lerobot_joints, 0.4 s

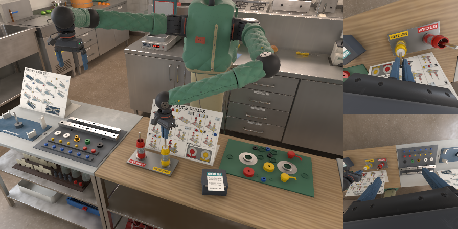R joints 107 56 -93 79 97 -103 23, 863 -517 584, 0 0 -100, 0 -100 0, 110. L joints 91 13 -108 86 92 -72 37, 800 -115 216, 0 0 -100, -57 -82 0, 9. Torso joints 775. Base. Camera 1820 171 1044, -81 -20 -55, -24 97 0
{"right_j1.pos": 107.4, "right_j2.pos": 56.1, "right_j3.pos": -92.5, "right_j4.pos": 78.9, "right_j5.pos": 96.9, "right_j6.pos": -103.1, "right_j7.pos": 23.4, "right_grip.pos": 100, "left_j1.pos": 90.7, "left_j2.pos": 13.2, "left_j3.pos": -107.5, "left_j4.pos": 85.6, "left_j5.pos": 91.7, "left_j6.pos": -72.4, "left_j7.pos": 37.1, "left_grip.pos": 8, "t1.pos": 775.2, "forward.pos": 0.0, "left.pos": 0.0, "turn_left.pos": 0.0}

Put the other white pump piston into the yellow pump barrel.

{"right_j1.pos": 107.1, "right_j2.pos": 56.2, "right_j3.pos": -92.6, "right_j4.pos": 79.2, "right_j5.pos": 96.8, "right_j6.pos": -102.7, "right_j7.pos": 23.5, "right_grip.pos": 100, "left_j1.pos": 88.3, "left_j2.pos": 12.6, "left_j3.pos": -108.4, "left_j4.pos": 84.1, "left_j5.pos": 90.0, "left_j6.pos": -70.8, "left_j7.pos": 36.8, "left_grip.pos": 0, "t1.pos": 780.9, "forward.pos": 0.0, "left.pos": 0.0, "turn_left.pos": 0.0}
